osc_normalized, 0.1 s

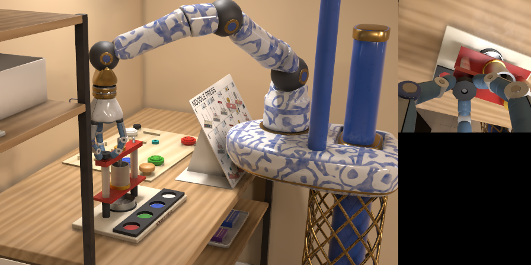R 436 458 198, 1 1 -100, -23 -97 -2, 25, tips 0 -21 146, 18 10 146, -18 10 146. Base. Camera -262 1713 725, 32 -90 -31, -94 -34 3

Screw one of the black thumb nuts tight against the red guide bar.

[0.000, 0.000, 0.000, 0.005, 0.012, -0.245, 0.67, 0.000, -0.020, 0.007, 0.025, 0.007, 0.006, -0.019, 0.012, 0.006, 0.000, 0.000, 0.000]
